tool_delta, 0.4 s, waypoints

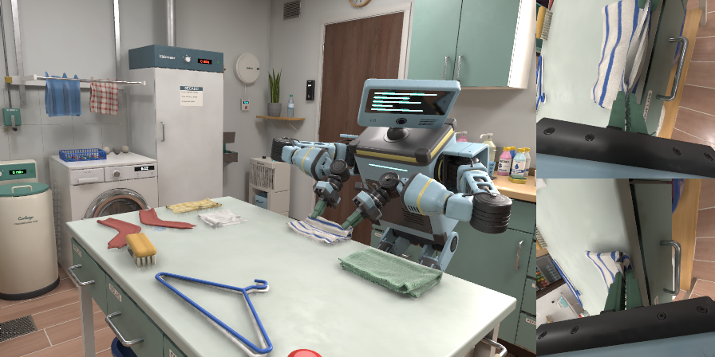R 186 408 1355, -47 73 -49, 56 68 48, 4. L 277 408 1244, -72 68 -15, 56 69 47, 4. Base. Camera 1300, 1 20 98, 100 -3 0

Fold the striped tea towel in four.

R501505502503500500515 L499505502503500501510 B500500500
